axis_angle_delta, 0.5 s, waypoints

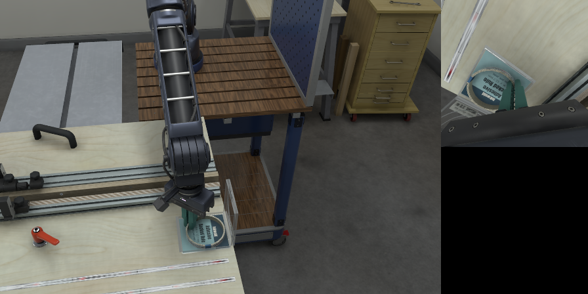R 193 797 31, 0 0 -100, 76 -65 0, 4. Camera 258 1503 888, -14 -74 -65, -99 16 3

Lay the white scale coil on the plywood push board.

position: 0.4 -1.5 3.5; rotation: 0.97 0.22 -0.09 0.1; gripper: 0.0
